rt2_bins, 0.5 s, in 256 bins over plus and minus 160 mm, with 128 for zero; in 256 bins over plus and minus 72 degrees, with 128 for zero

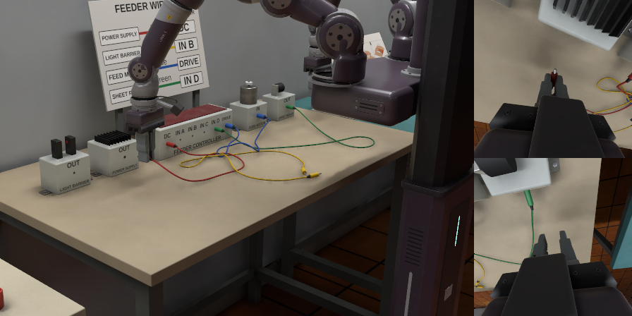R 437 -323 103, 0 0 -100, 1 -100 0, 28. L 447 434 68, -1 0 -100, 16 -99 0, 11. Base. Camera -709 1496 613, 60 -73 -33, -77 -64 2

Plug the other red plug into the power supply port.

0 128 128 128 128 128 128 180 157 127 117 128 128 113 254 128 128 128
